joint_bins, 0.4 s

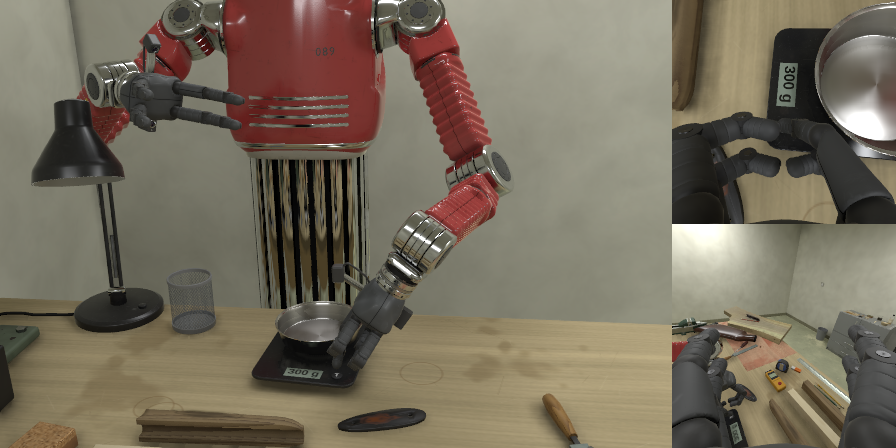R joints 38 36 -31 118 59 -38 79, 570 -52 441, 63 78 -7, 77 -61 19, 126, tips 18 -74 147, 18 74 147, -18 74 147, -18 -74 147. L joints 35 22 -30 71 65 -79 14, 562 145 45, 6 -55 -83, -100 2 -9, 0, tips 0 0 147, 18 -11 108, -18 -11 108, -18 11 108. Torso joints 602. Camera 1542 313 624, -93 -16 -33, -16 99 -3

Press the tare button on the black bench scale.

128 128 128 128 128 128 128 255 128 128 128 128 128 128 128 128 128 128 128 128 127 126 127 121 127 132 123 0 128 128 128 128 128 128 128 128 128 128 128 128 128
